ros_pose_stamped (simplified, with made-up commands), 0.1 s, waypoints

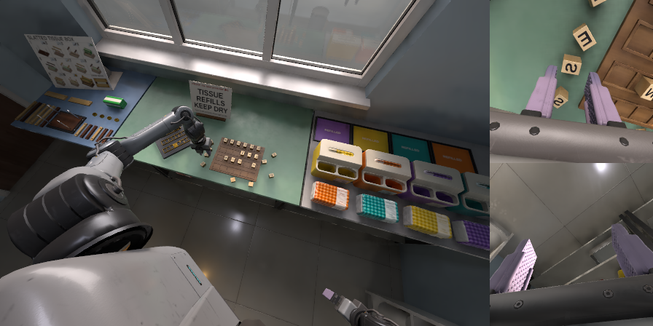R 280 -369 887, 0 0 -100, 0 100 0, 94. L 344 492 855, 0 0 -100, 63 -78 0, 36. Base. Head 45 66. Camera 202 42 1652, 29 29 -91, 71 -71 0
right_pose: {position: {x: 0.2800, y: -0.3694, z: 0.8875}, orientation: {x: 0.000, y: 1.000, z: -0.001, w: 0.000}}
right_gripper: {position: 0.0940}
left_pose: {position: {x: 0.3440, y: 0.4917, z: 0.8546}, orientation: {x: -0.943, y: -0.333, z: -0.002, w: 0.001}}
left_gripper: {position: 0.0359}
base: {forward: 0.0000, left: 0.0000, turn_left: 0.000}
head: {pan: 0.785, tilt: 1.151}

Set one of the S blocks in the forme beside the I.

right_pose: {position: {x: 0.2797, y: -0.3695, z: 0.8875}, orientation: {x: 0.000, y: 1.000, z: -0.001, w: 0.000}}
left_pose: {position: {x: 0.3425, y: 0.4931, z: 0.8226}, orientation: {x: -0.946, y: -0.325, z: -0.002, w: 0.001}}
base: {forward: 0.0000, left: 0.0003, turn_left: 0.000}
head: {pan: 0.768, tilt: 1.154}
